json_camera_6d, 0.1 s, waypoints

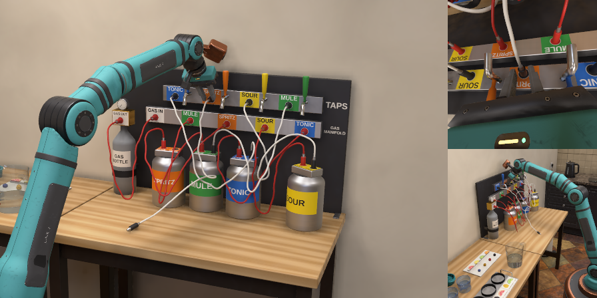R -54 -184 2072, 29 66 70, -94 5 34, 24. Camera 1493, 3 -97 -24
{"arm": {"position": [-0.054, -0.184, 2.072], "rotation": [-0.186, 0.754, -0.630, -0.940, 0.050, 0.337], "gripper": 0.024}}

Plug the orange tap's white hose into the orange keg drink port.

{"arm": {"position": [-0.061, -0.198, 2.054], "rotation": [-0.182, 0.753, -0.632, -0.942, 0.050, 0.332], "gripper": 0.024}}
